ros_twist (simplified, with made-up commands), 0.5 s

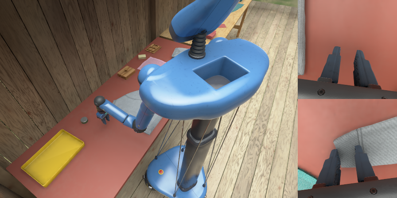R 546 -227 824, 0 1 -100, 26 97 1, 28. L 424 428 892, 0 0 -100, -44 90 0, 27. Base. Camera -513 572 2055, 60 -34 -73, -52 -85 -3

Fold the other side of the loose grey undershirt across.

right_twist: {linear: {x: 0.001, y: 0.000, z: -0.019}, angular: {x: 0.00, y: 0.00, z: 0.00}}
right_gripper: {position: 0.028}
left_twist: {linear: {x: 0.000, y: 0.000, z: 0.000}, angular: {x: 0.00, y: 0.00, z: 0.00}}
left_gripper: {position: 0.027}
cmd_vel: {linear: {x: 0.000, y: 0.000}, angular: {z: 0.000}}
